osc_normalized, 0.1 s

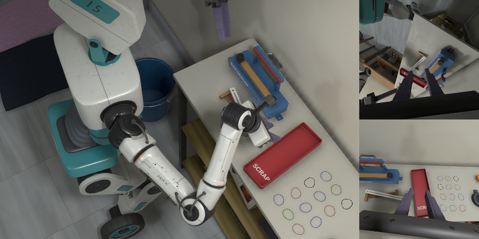R 470 -389 197, 56 3 -83, 1 -100 -3, 37. L 479 -3 213, -6 -61 -79, 68 55 -48, 37. Base. Camera -54 -969 1620, 17 45 -88, 93 -37 -1

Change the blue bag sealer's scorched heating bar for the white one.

[0.058, 0.065, -0.045, -0.007, 0.088, 0.018, 0.42, 0.021, -0.020, -0.021, 0.082, -0.171, -0.256, 0.42, 0.000, 0.000, 0.000]
